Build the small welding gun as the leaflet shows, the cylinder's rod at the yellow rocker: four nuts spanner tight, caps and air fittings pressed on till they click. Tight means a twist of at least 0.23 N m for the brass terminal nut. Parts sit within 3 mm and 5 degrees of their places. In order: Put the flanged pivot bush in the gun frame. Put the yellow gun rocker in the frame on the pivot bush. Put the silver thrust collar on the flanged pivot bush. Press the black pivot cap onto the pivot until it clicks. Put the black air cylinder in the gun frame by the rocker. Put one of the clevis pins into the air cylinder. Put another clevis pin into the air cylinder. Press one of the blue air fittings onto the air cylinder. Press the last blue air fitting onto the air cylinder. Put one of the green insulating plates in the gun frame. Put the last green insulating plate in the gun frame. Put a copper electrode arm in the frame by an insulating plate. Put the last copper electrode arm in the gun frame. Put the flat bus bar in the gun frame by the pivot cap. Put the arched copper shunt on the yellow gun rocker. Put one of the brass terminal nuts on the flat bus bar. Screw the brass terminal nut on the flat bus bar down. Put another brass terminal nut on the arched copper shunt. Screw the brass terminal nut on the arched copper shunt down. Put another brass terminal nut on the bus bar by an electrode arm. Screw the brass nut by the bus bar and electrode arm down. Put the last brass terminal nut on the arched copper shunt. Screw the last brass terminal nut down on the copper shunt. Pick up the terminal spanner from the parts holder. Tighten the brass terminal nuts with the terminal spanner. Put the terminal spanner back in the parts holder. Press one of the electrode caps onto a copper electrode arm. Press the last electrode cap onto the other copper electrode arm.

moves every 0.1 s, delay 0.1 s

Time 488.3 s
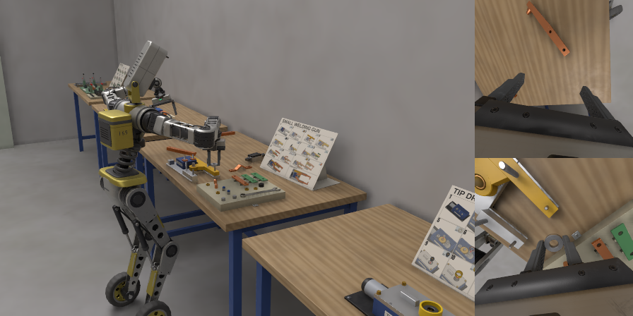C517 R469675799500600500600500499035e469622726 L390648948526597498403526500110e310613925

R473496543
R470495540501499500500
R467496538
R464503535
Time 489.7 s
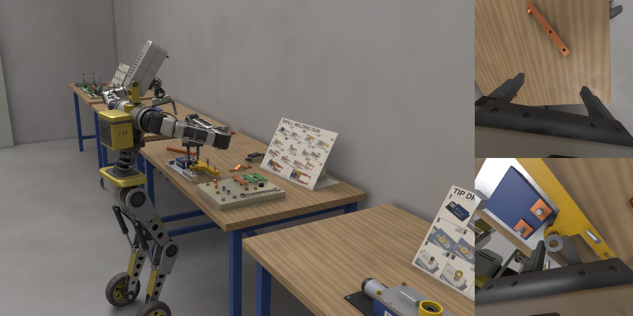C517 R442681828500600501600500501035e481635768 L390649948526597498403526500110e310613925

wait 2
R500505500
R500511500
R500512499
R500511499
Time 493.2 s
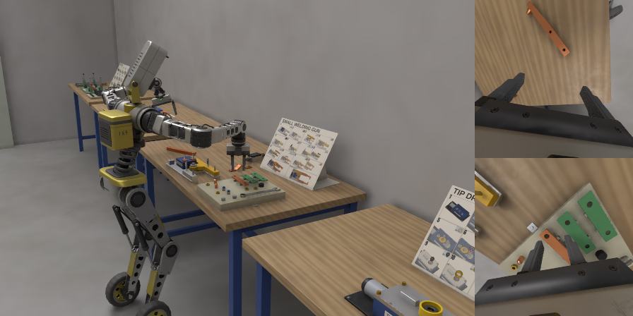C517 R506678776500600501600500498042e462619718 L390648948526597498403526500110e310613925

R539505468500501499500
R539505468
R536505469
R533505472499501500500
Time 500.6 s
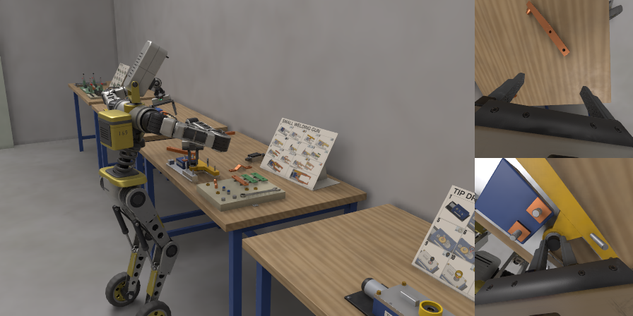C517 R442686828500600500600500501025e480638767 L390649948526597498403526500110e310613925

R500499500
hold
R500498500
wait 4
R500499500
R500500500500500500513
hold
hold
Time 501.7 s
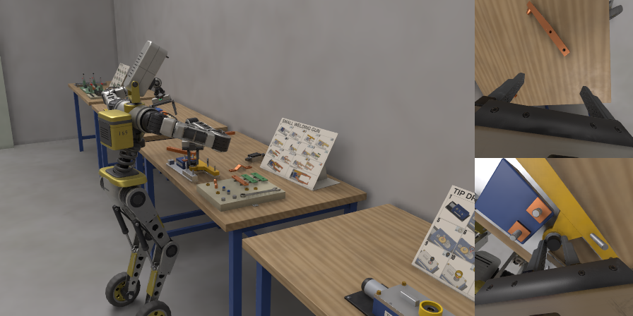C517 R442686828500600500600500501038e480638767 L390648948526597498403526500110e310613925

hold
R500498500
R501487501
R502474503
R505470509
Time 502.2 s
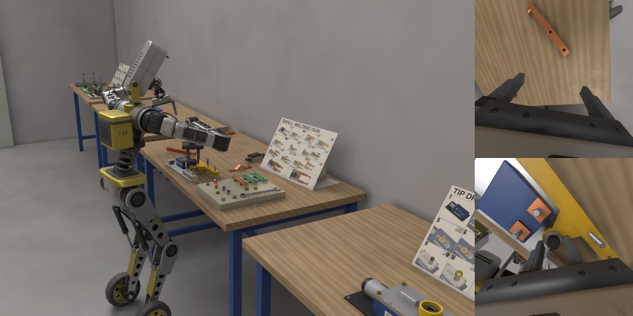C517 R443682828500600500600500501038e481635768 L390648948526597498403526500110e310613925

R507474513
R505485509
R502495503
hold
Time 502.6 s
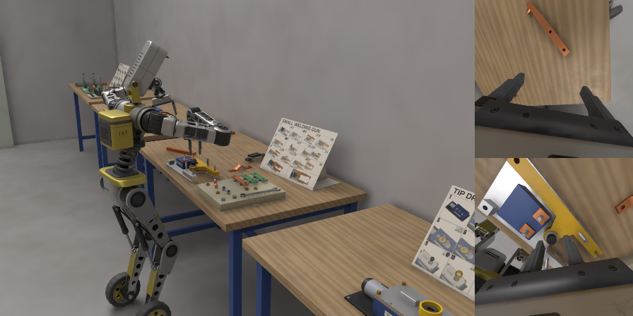C517 R445672832500600500600500501038e482632772 L390649948526597498403526500110e310613925

hold
B500500501
B500500508
B500500521
L499500500 B500500536
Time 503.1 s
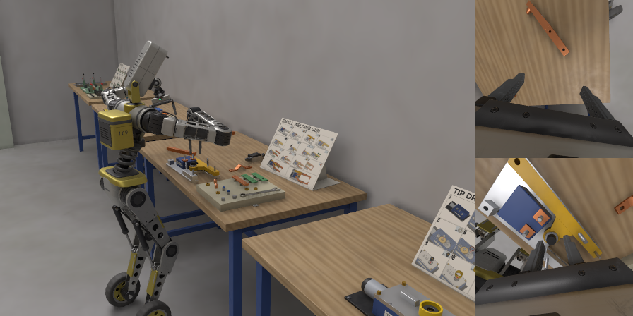C517 R444672833500600500600500503038e483632775 L388648948526597499403526498110e307613924

B500500548
R499500501 L499500500 B500500558
L499500500 B500500566
B500500570
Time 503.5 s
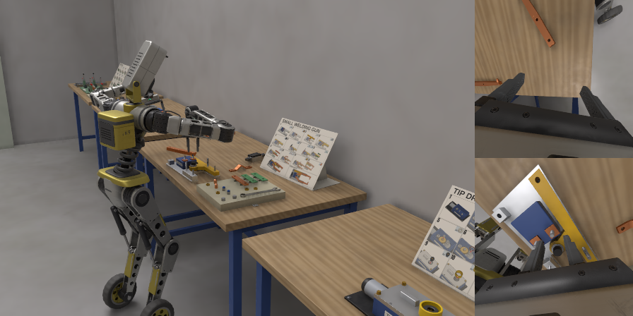C517 R439672846500600500598500519038e486632797 L365648950526597503405526483110e287613912

L499500500 B500500571
B500500568
B500500562
B500500553
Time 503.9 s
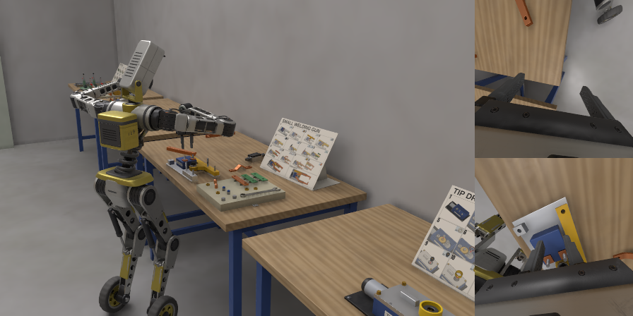C517 R428672861500600500592500539038e486632822 L334648947525597508411526463110e267613893

B500500542
L501500500 B500500528
B500500513
R501500499 L502500501
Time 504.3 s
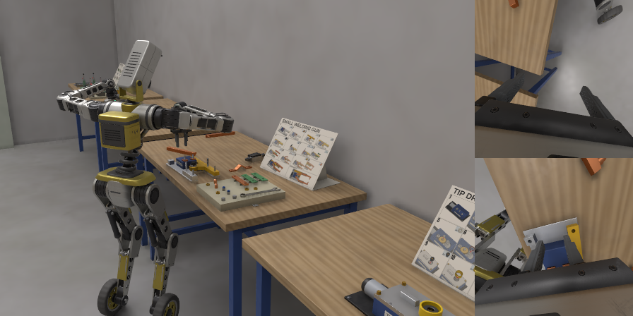C517 R422672868500600500587500549038e483632834 L318648943524597511416526453110e259613884

hold
hold
hold
R511496501500499500500e506490492
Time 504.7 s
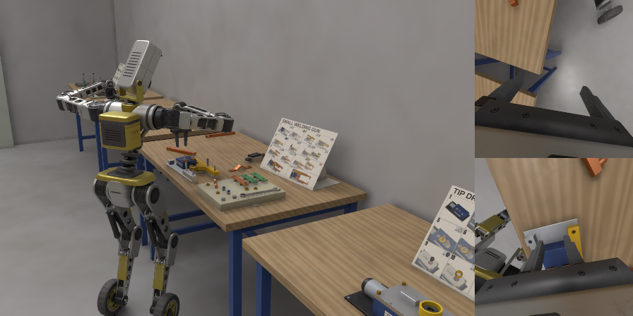C517 R422672867500600500587500549038e484632833 L318648943523597511416526453110e259613884

R524493503e513482482
R536497505500498500500e516487472
R545503506500497500500
R550506507500497500500
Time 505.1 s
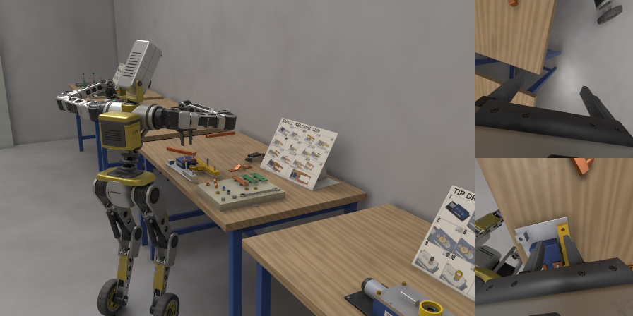C517 R434671869500600500586500552038e490627822 L318648943523597511416526453110e259613884

R550507507500497500540
R549506507500497500540
R549506507500497499527
R550506507500496499500
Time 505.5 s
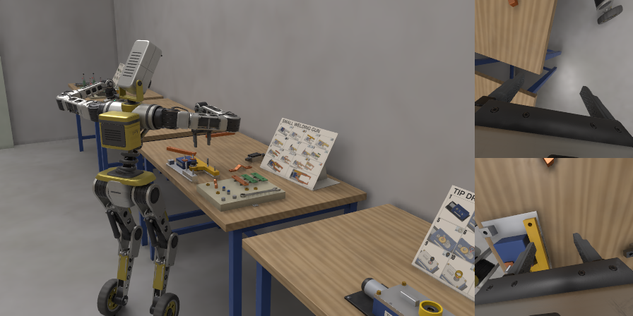C517 R456674872499600500583501556086e493626810 L318648943523597511416526453110e259613884

R550506507500496500500
R549507507500497500500
R549507507501497499500
R549506507501497499500
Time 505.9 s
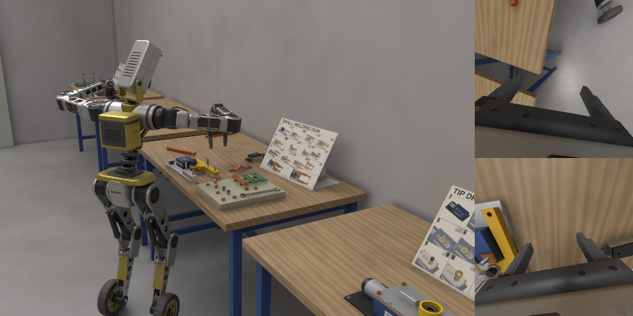C517 R478677876499600500580501560086e494626805 L318648943523597511416526453110e259613884

R550506507500497500500
R550507507500497500500
R549507507500497499500
R548506507500496499500
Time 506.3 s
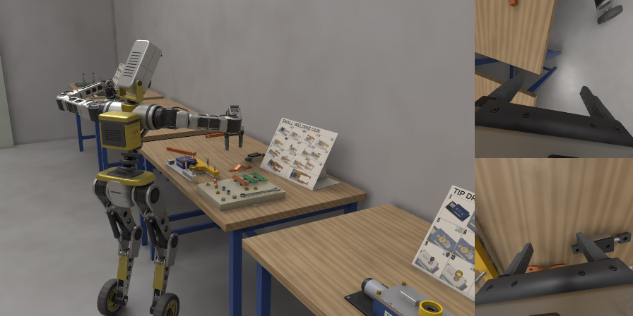C517 R501680878499600500577501563086e494626808 L318648943523597511416526453110e259613884

R548506507500496499500
R545505508501497499500
R539505507501498499500
R523503504
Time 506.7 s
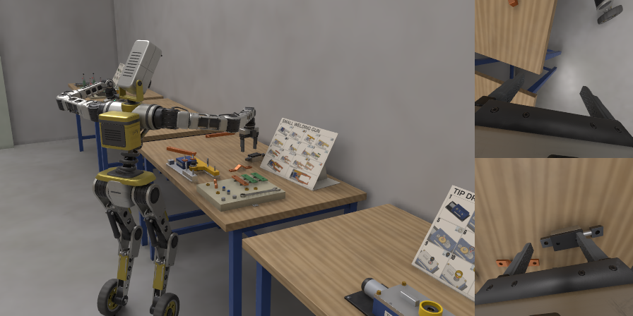C517 R521682881499600500574500567086e492627817 L318648943523597511416526453110e259613884

R507500502
hold
hold
hold
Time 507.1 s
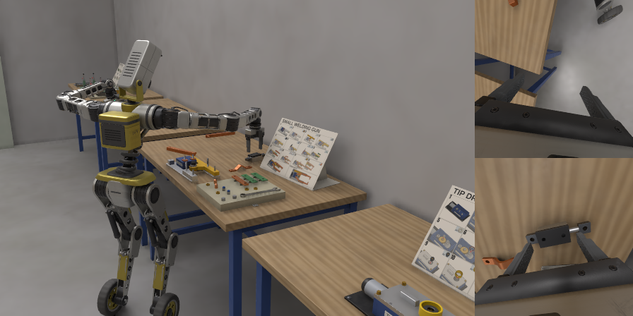C517 R525683882500600500574500568086e491627818 L318648943523597511416526453110e259613884

hold
R500508500
R500516499
R499519500
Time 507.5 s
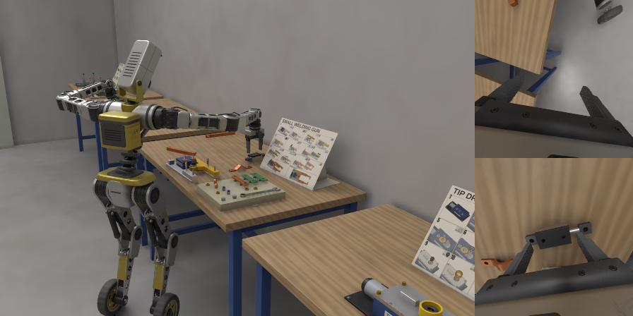C517 R525686882500600500574500567086e491628818 L318648943523597511416526453110e259613884

R499517500
R500510500
hold
hold
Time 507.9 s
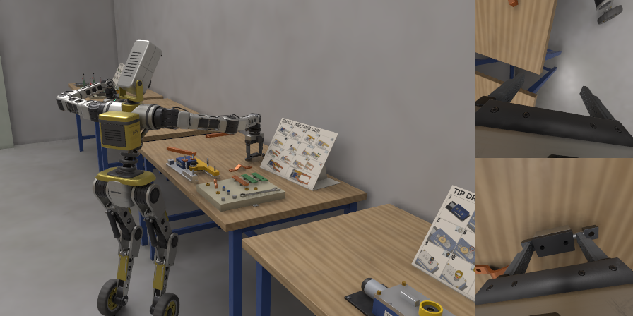C517 R525691882500600500574500568086e491630818 L318648943523597511416526453110e259613884

R500499500500500500460
R500500500500500500460
R500500500500500500460
R500500500500500500490
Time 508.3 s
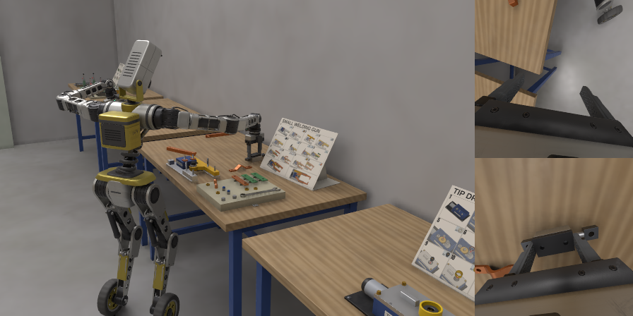C517 R525691882500600500574500568072e491630818 L318648943523597511416526453110e259613884

R500500500500500500490
R500500500500500500490
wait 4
R492489501
R483479503500498500500
R468480504500496500500
R455488505500496500500e504495489
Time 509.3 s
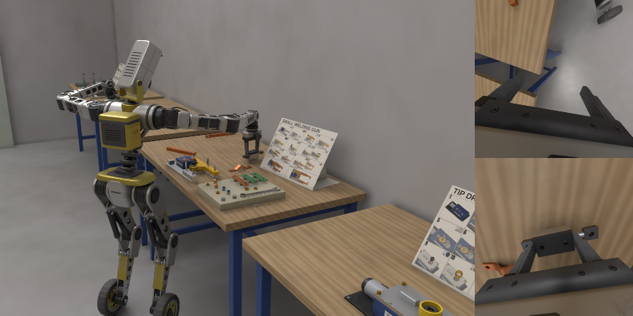C517 R517685883500600500572500570072e492628815 L318648943523597511416526453110e259613884

R450493506500495500500e503495493
R450493507500495501500e501498498
R450493506500495501500
R449494506500495501500
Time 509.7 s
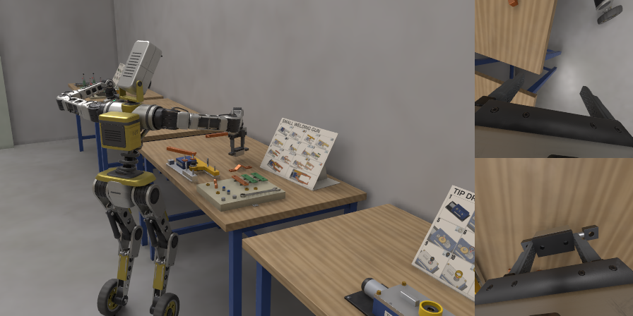C517 R495682885500600500566500575072e493627813 L318648943523597511416526453110e259613884

R449494507500495500500
R449494507500495500500
R450494506500495500500
R450494506500495501500
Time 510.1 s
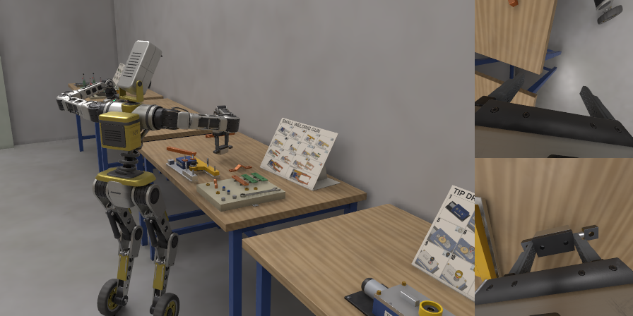C517 R472680888500600500560500580072e491628818 L318648943523597511416526453110e259613884

R450494507500494501500
R450493506500494500500
R450493506500495500500
R450494506500495500500
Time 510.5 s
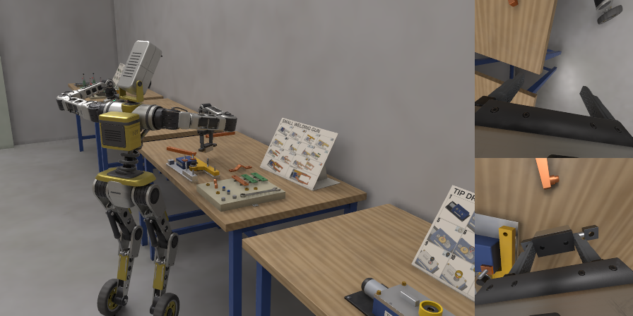C517 R447678891500600500553500585072e487629829 L318648943523597511416526453110e259613884

R454495506500495500500
R461495505500496500500
R478497502
R493499500
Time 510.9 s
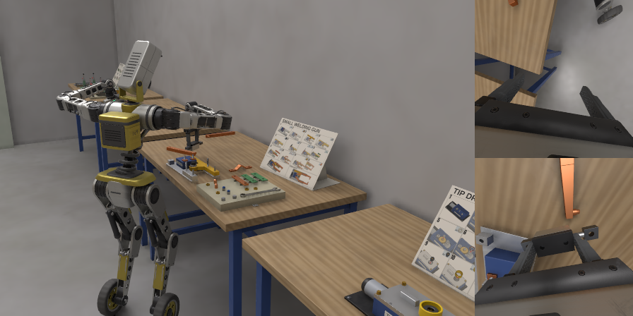C517 R434677893500600500549500587072e481630839 L318649943523597511416526453110e259613884

R500499500
hold
B500500499
B500500492
B500500479
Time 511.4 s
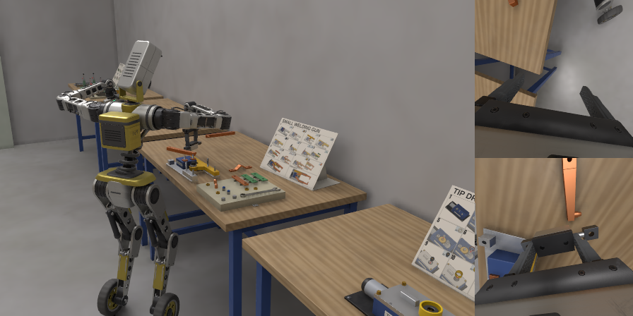C517 R434677892500600500549500587072e481630838 L319648943523597511416526453110e260613885

L501500500 B500500465
R501499499 B500500452
L501500500 B500500442
B500500435
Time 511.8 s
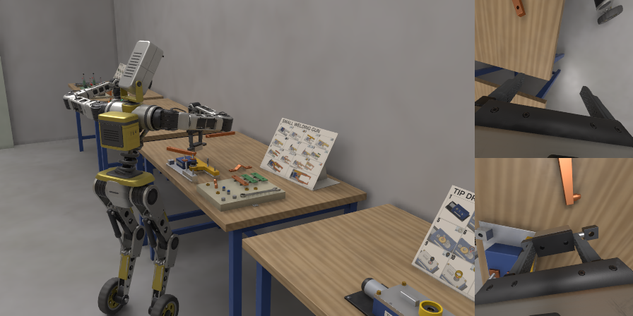C517 R446677881500600500561500579072e484630821 L339649948525597507410526466110e272613899

L501500500 B500500430
R500499499 B500500429
B500500431
B500500436
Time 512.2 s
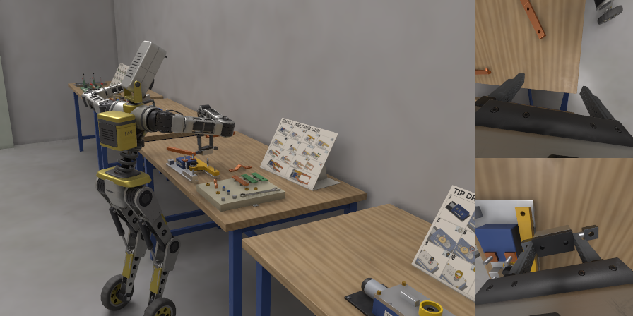C517 R459677864500600500575500566072e485630794 L367649951526597502405526484110e295613917

B500500444
B500500456
R500498501 B500500469
L498500500 B500500482
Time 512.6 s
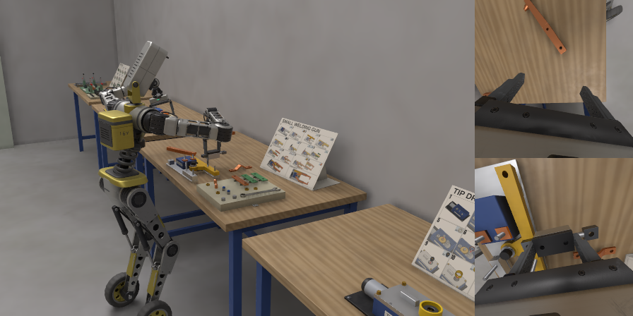C517 R467677848500600500585500553072e482630778 L390649948526597498403525499110e311613926

R499498501
R499499501
hold
hold
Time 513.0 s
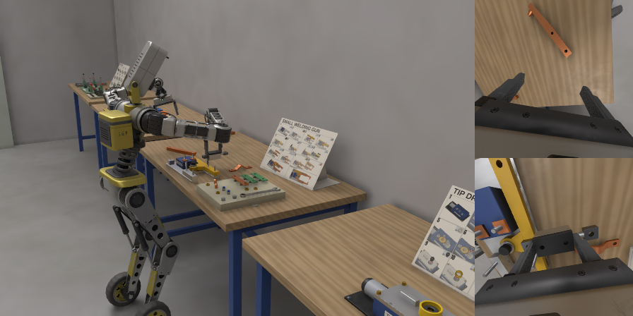C517 R468677847500600500586500552072e482630777 L393649948526597498403526501110e312613926

L499499500
hold
L500500500
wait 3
R491488503
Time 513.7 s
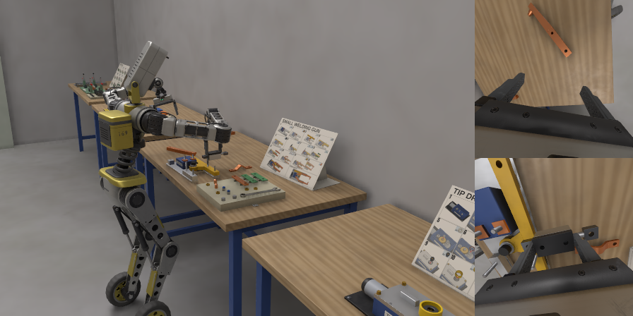C517 R468677847500600500586500552072e482630777 L393649948526597498403526501110e312613926

R481478506
R469475510
R459479512e498481525
R454485513e496483528
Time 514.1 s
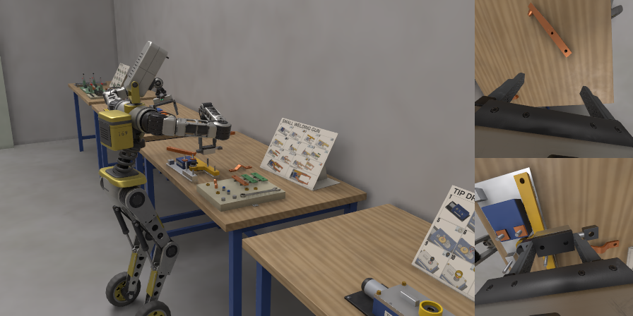C517 R452667851500600500586500552072e481625785 L393649948526597498403526501110e312613926

R453492514e492493533
R453501514e489501534
R454509514500501500500e486504535
R454512514e485506533
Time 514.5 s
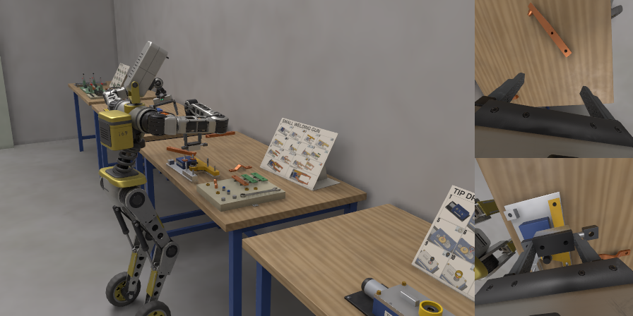C517 R434668857501600500586500551072e476624800 L393648948526597498403526501110e312613926

R457514513e482508533
R470518509e487511521
R484521505e492512510
R493515502e497507503
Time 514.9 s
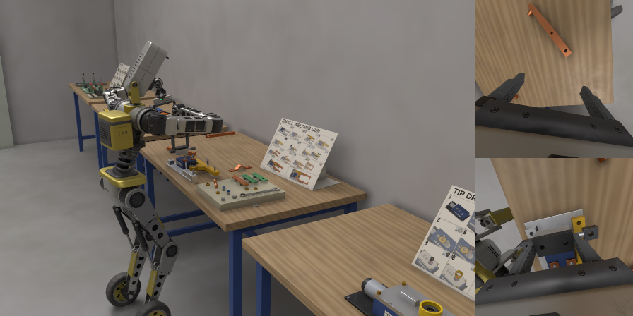C517 R420676861501600500586500551072e470628810 L393648948526597498403526501110e312613926

R498506500
hold
R500499500
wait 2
R500499500
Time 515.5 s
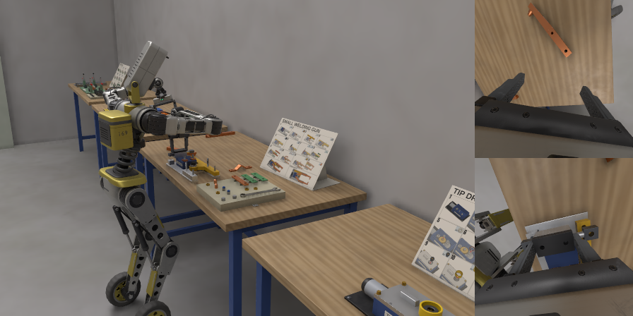C517 R420678861500600500586500551072e470629810 L393649948526597498403526501110e312613926

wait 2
R499506500
R499513500
R499514500
R500510500
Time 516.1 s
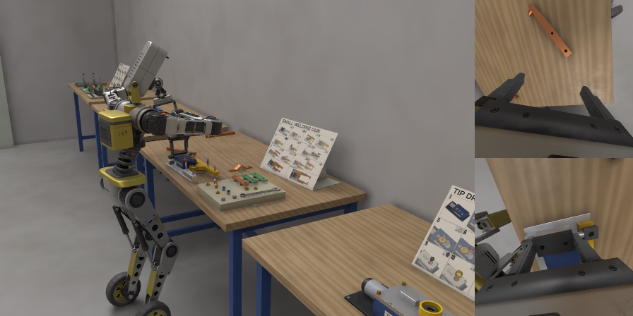C517 R419683861500600500586500551072e470631810 L393649948526597498403526501110e312613926

R500505500
R500501500
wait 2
R500501500500500500510
R500501500500500500508
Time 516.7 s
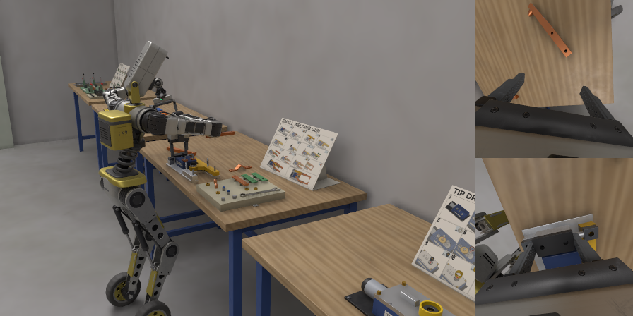C517 R419684861500600500586500551074e469632810 L393648948526597498403526501110e312613926

hold
hold
R501492499
R503477496500501500500
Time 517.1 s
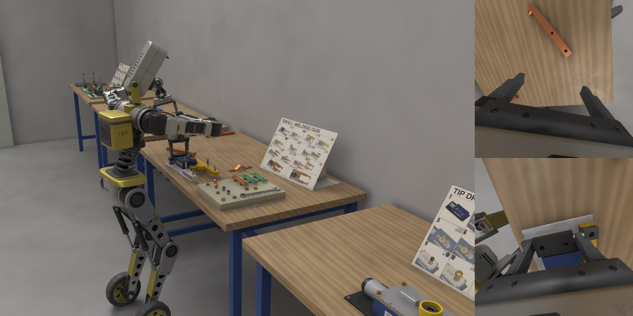C517 R419683861500600500586500551080e470632810 L393649948526597498403526501110e312613926

R511471487500504500500
R523475474500508501500
R532483464500511501500
R535490459500512500500
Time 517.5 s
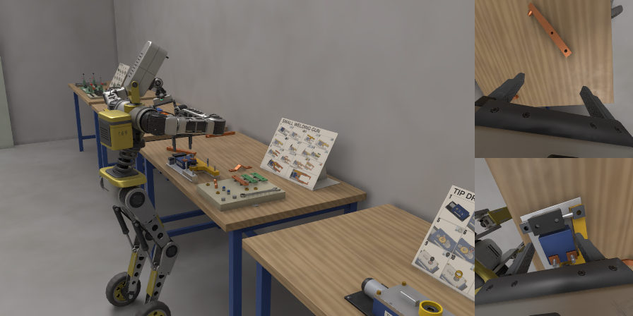C517 R429672851499600501591500541080e477627798 L393649948526597498403526501110e312613926

R535495459499513500460
R535499459499513500460
R536501459499512500470
R536500459500512500500
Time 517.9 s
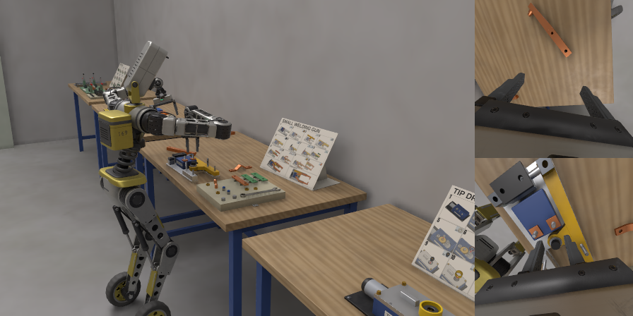C517 R445671833500600500597500523032e483626772 L393649948526597498403526501110e312613926

R535501458500513500500
R534502457499513500500
R532503457499513500500
R531504456499513499500
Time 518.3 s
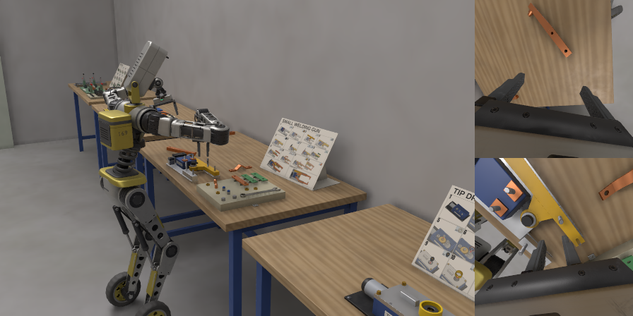C517 R460672814499600500600501503032e478624744 L393649948526597498403526501110e312613926

R529504454500513499500
R527504453500512500500
R523504451499512500500
R518504449499513500500
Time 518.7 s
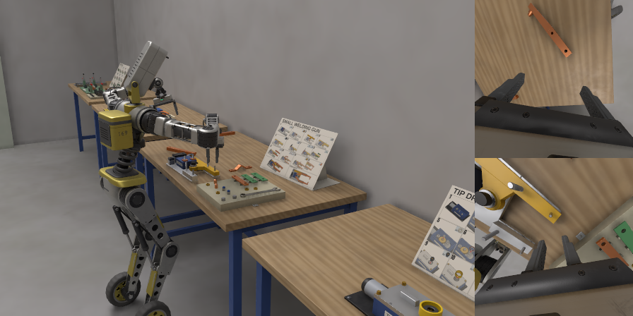C517 R472674793500600500599500483032e465620721 L393648948526597498403526501110e312613926

R514504448500513500500
R512504448500513500500
R511505447499513500500e457489471
R510505447499513500500
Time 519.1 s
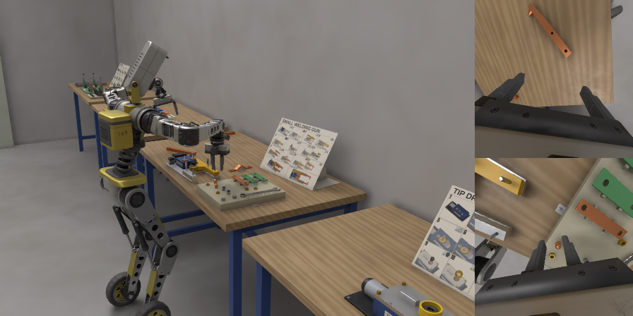C517 R478676769500600500593500464032e446614705 L392649948526597498403526501110e312613926

R508505447500512500500
R507505446500512500500
R507505446500513499500
R508505446499513500500e470493492
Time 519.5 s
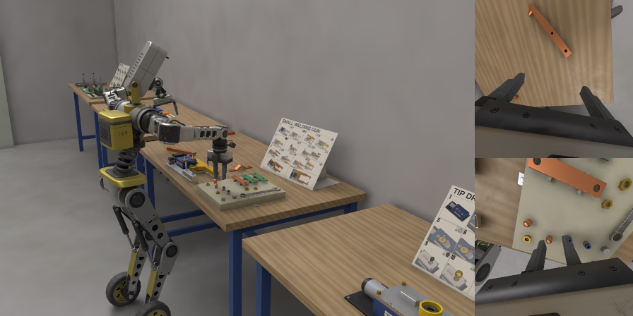C517 R481678745500600501584500446032e428609698 L393648948526597498403526501110e312613926

R508505446499512500500e476496495
R507505447500512500500e479499496
R506505450500512500500
R506504456499511500500
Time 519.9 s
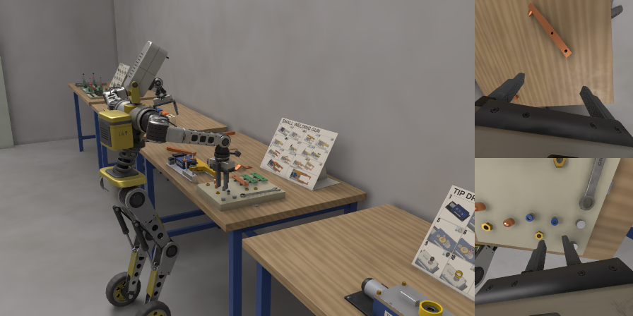C517 R484680722500600501573501432032e419608696 L393648948526597498403526501110e312613926

R504503469499507500500
R502501486500503500500
hold
hold
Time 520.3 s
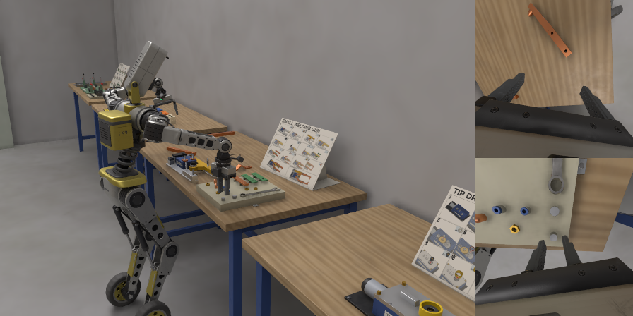C517 R485681713500600501568501427032e418607696 L393648948526597498403526501110e312613926

hold
R500500500
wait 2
R500508500
R499516500499500499500
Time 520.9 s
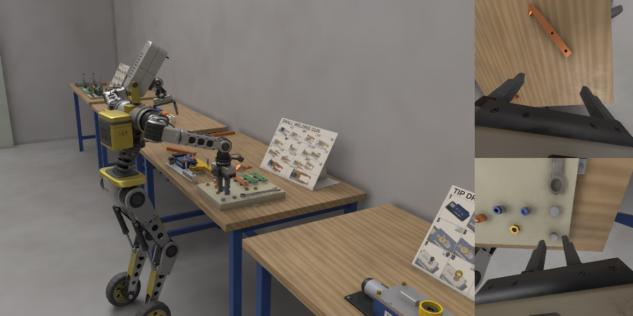C517 R485682713500600501568501427032e418607696 L392649948526597498403526501110e312613926

R499518500
R499516500
R500510500
hold
